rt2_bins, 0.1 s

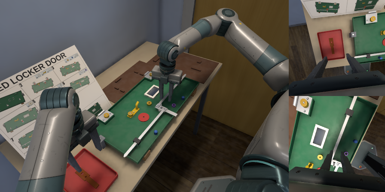R 540 -62 44, 0 0 -100, -95 -30 0, 32. L 525 399 127, 0 0 -100, 9 -100 0, 80. Camera 166 491 686, 50 -53 -69, -76 -65 -5

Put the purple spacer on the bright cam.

0 121 127 128 126 129 159 187 128 128 128 128 128 128 96
